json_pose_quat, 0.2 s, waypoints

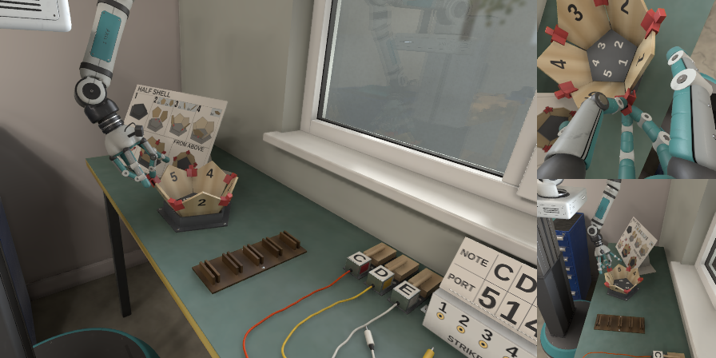R 314 25 107, 40 -34 -85, -70 49 -52, 5, tips 0 -12 145, 89 -29 145, 5 9 145, -5 9 146, -98 -32 142. Base. Camera 50 -834 486, 58 71 -40, 79 -60 7
{"arm": {"position": [0.314, 0.025, 0.107], "rotation": [0.103, -0.439, 0.857, -0.249], "gripper": 0.005, "thumb": [0.000, -0.012, 0.145], "index": [0.089, -0.029, 0.145], "middle": [0.005, 0.009, 0.145], "ring": [-0.005, 0.009, 0.146], "little": [-0.098, -0.032, 0.142]}, "base": [0.000, 0.000, 0.000]}

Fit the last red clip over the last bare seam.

{"arm": {"position": [0.317, 0.023, 0.098], "rotation": [0.107, -0.443, 0.859, -0.234], "gripper": 0.012, "thumb": [0.000, 0.013, 0.127], "index": [0.090, -0.030, 0.145], "middle": [-0.008, -0.011, 0.129], "ring": [0.009, -0.012, 0.128], "little": [-0.100, -0.032, 0.140]}}
